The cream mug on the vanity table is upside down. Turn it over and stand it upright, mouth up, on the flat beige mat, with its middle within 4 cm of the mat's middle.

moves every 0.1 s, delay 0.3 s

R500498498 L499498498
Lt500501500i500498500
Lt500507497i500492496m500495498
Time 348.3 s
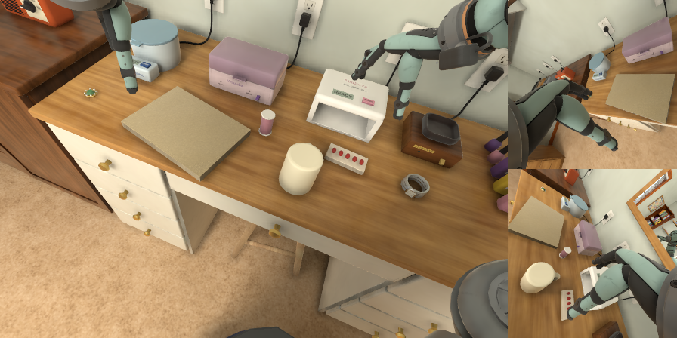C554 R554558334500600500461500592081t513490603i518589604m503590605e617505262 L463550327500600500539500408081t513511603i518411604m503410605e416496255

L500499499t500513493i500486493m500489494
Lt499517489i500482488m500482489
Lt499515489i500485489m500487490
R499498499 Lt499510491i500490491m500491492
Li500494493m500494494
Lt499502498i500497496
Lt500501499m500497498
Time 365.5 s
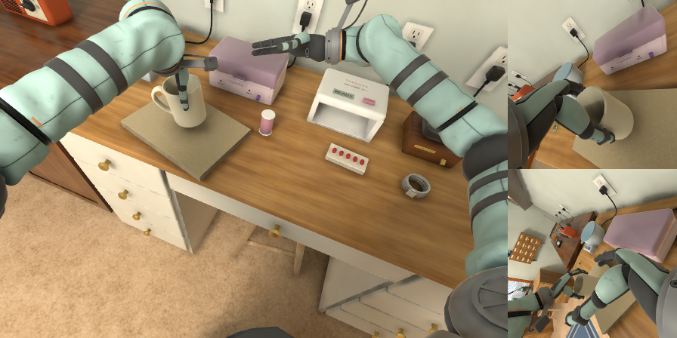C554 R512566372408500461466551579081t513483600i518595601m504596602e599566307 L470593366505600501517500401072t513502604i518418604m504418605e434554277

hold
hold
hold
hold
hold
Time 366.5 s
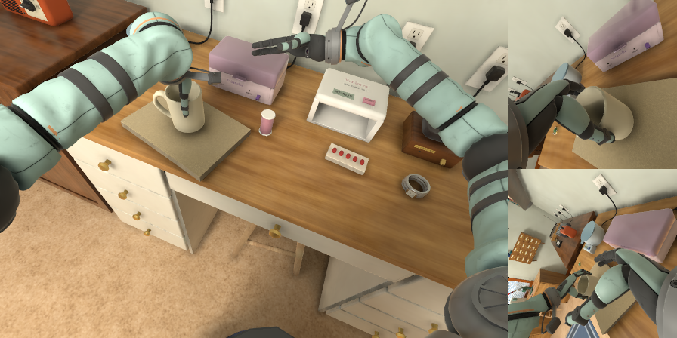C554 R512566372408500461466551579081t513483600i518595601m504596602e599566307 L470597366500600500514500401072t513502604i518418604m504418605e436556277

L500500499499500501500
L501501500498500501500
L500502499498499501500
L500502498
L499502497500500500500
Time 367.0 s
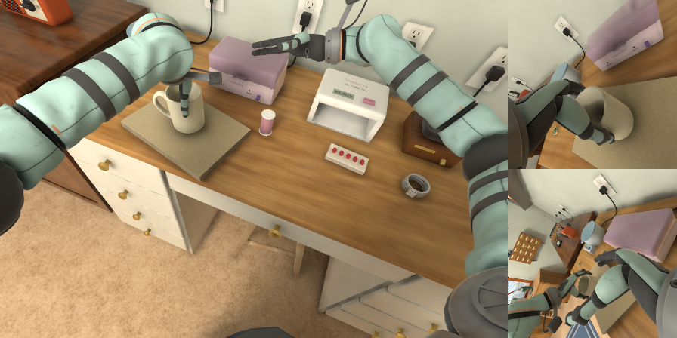C554 R512566372408500461466551579081t513483600i518595601m504596602e599566307 L470598367499600499514499401072t512502604i518418604m504418605e438556278

L499503497
L499505498
L499498498
L499498498
hold
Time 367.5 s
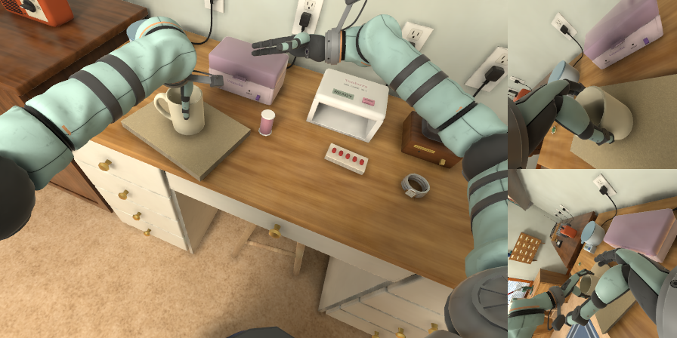C554 R512566372408500461466551579081t513483600i518595601m504596602e599566308 L470599367498600498514498401072t512502604i518418604m504418605e440556278

hold
hold
hold
L499498498t501475500i499521501m500513500
Lt500491501i499508501m500505500
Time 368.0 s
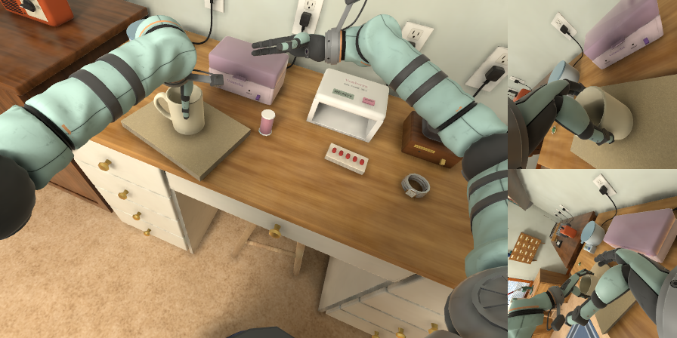C554 R512566372408500461466551579081t513483600i518595601m504596602e599566307 L470599367498600498514498401072t512502604i518418604m504418605e440556278

Lt500501500i500499500m500499500
Lt500501500i500499500m500499500
Lt500502500i500499500m500499500
L500497498t500502500i500499500m500498500
L500490498t500504500i500496501m500495500
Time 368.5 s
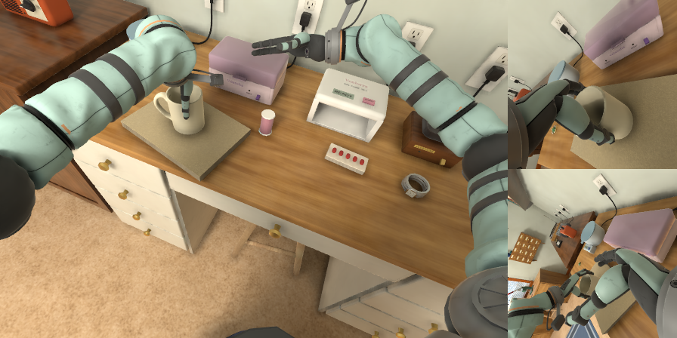C554 R512566372408500461466551579081t513483600i518595601m504596602e599566307 L470599367498600497515498401076t512504604i519415603m504416605e440556278

L500482498t500508498i499492499m500490498
L499472496t500512495i499490496m500488495
L499464494t500509496i499495497m500493497
L498460486t500504498i500497498m500498499
L496461478t502501499i500497498
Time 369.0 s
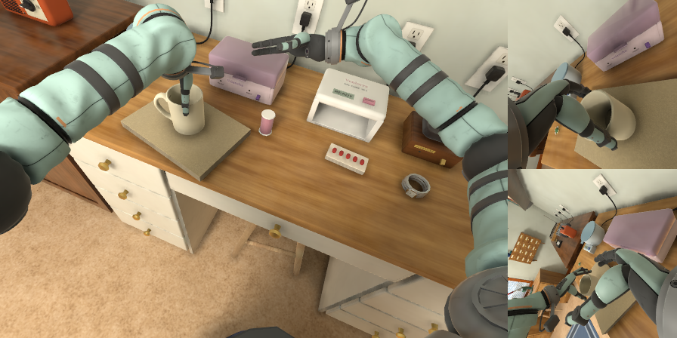C554 R512566372408500461466551579081t513483600i518595601m504596602e599566307 L471594367499600497514498401081t512511603i518408603m504409604e440554278

L495470474
L495481472t501499500e477496495
L496489476t499499500
L497494483i500497498
L499497491
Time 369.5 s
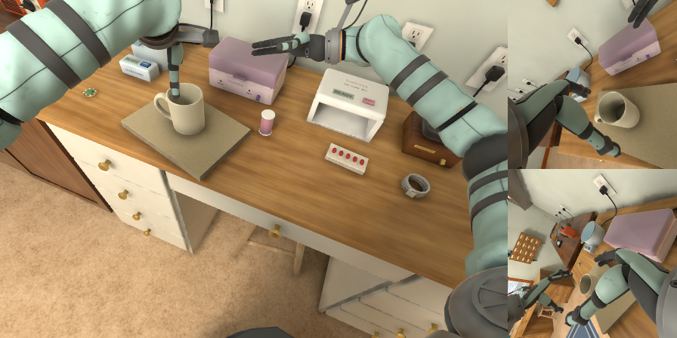C554 R512566372408500461466551579081t513483600i518595601m504596602e599566307 L469575356498600498514499401081t514517600i518406602m504404602e427548277

L499498496
hold
hold
hold
hold
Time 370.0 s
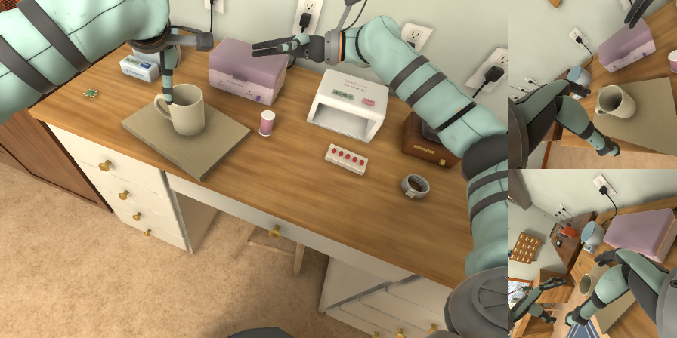C554 R512566372408500461466551579081t513483600i518595601m504596602e599566307 L468574352498600498514498401081t513516600i517406602m504405602e424548276

L500499499
hold
L500499499
hold
hold
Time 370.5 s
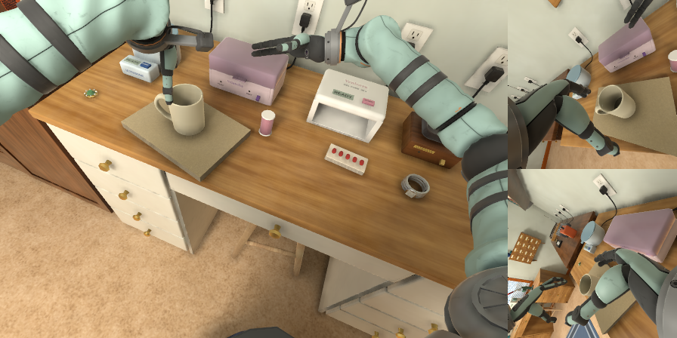C554 R512566372408500461466551579081t513483600i518595601m504596602e599566307 L468574352498600497514498401081t513516600i517406602m504405602e424548276

hold
hold
hold
hold
hold
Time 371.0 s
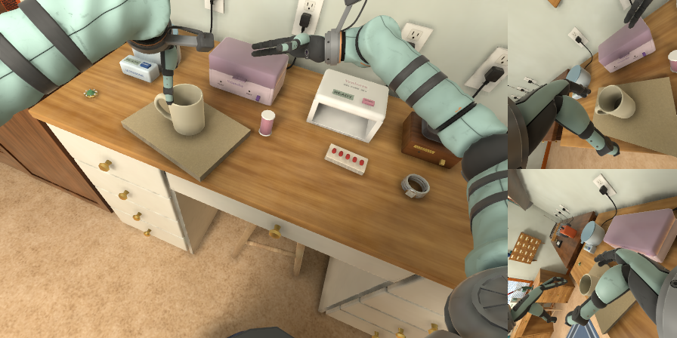C554 R512566372408500461466551579081t513483600i518595601m504596602e599566307 L468575353498600497514498401081t513516600i517406602m504405602e424548276

hold
hold
hold
hold
hold
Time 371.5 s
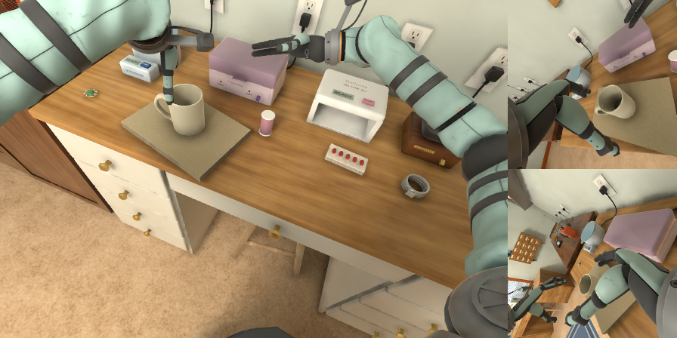C554 R512566372408500461466551579081t513483600i518595601m504596602e599566307 L468575353498600497514498401081t513516600i517406602m504405602e424548276

hold
hold
hold
hold
hold
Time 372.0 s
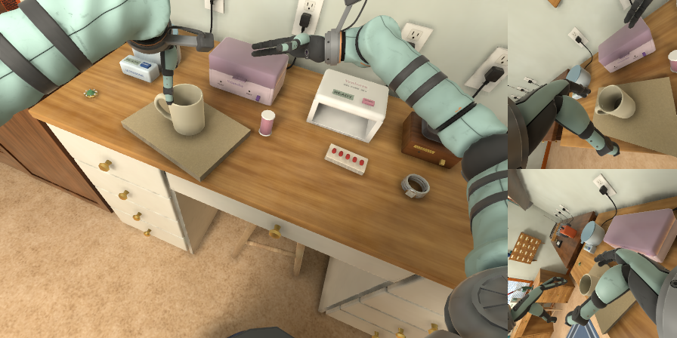C554 R512566372408500461466551579081t513483600i518595601m504596602e599566307 L468575353498600497514498401081t513516600i517406602m504405602e424548276

done
